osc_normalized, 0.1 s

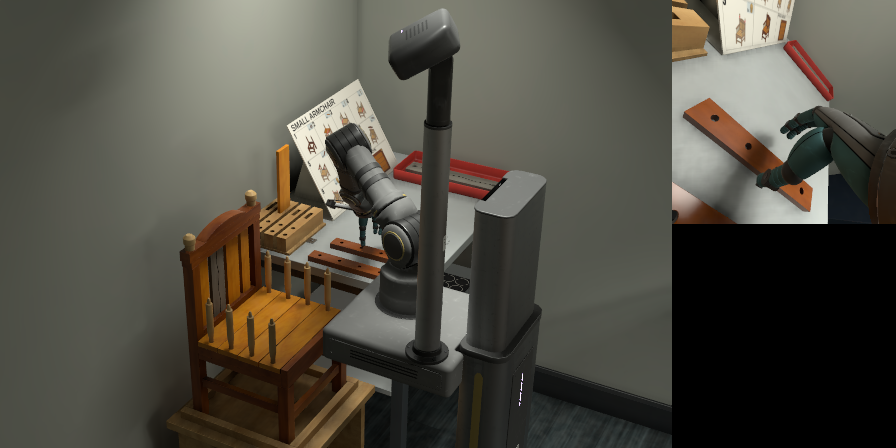R 370 -404 368, 0 -1 -100, -3 -100 1, 63, tips 13 1 104, 18 76 106, 3 77 105. Base. Camera -818 1865 1782, 44 -77 -47, -87 -50 0

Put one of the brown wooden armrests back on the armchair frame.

[0.000, 0.000, 0.000, 0.000, 0.000, 0.000, -0.49, 0.000, 0.018, 0.000, -0.001, -0.009, 0.000, 0.000, 0.000, 0.000, 0.000, 0.000, 0.000]
